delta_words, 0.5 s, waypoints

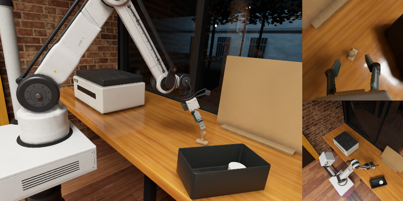R 270 401 926, 46 89 4, 9 0 -100, 78. Base. Camera 519, 1 30 96, 100 -5 0

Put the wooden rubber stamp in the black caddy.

R right 32 down 66 away 3 tipaway 0 B500500500
